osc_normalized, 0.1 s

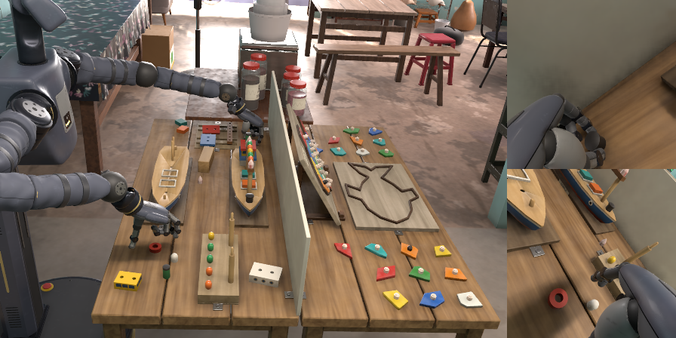R 380 -319 68, 0 0 -100, 90 43 0, 96, tips 15 -12 123, 23 106 124, 6 106 125, -10 40 66, -22 39 60. L 724 360 18, 0 0 -100, -100 8 0, 8, tips 15 -31 124, 16 -65 125, 6 -44 75, -10 -40 66, -21 -39 59. Camera 467 -1463 914, 13 87 -48, 99 -11 6

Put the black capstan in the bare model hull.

[0.000, 0.000, 0.000, 0.000, 0.000, 0.000, -1.00, 0.000, 0.000, 0.000, 0.000, 0.000, 0.000, 0.000, 0.000, 0.000, 0.000, 0.000, 0.000, 0.000, 0.000, 0.000, 0.000, -0.001, 0.015, 0.000, 0.000, 0.000, 1.00, 0.000, -0.021, -0.008, 0.003, 0.020, -0.008, 0.000, 0.000, -0.014, 0.001, 0.000, -0.009, 0.000, 0.000, -0.006]
